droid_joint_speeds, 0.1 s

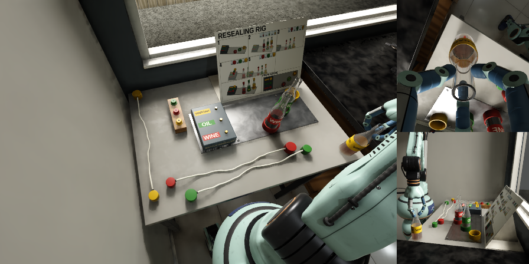R joints 69 30 100 6 49 -163, 183 -477 156, 0 0 -100, 0 100 0, 21, tips 0 -19 146, 17 10 146, -15 9 146. Torso joints 311. Base. Head -17 59. Camera 34 191 698, 49 -15 -86, -29 -96 0

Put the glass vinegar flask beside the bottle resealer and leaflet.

[0.00, 0.00, 0.00, 0.00, 0.00, 0.00, 0.95, 0.000, 0.000, 0.000, 0.000, 0.000, 0.000, 0.000, 0.000, 0.000, 0.000, 0.000, 0.000, 0.00, 0.00, 0.00]
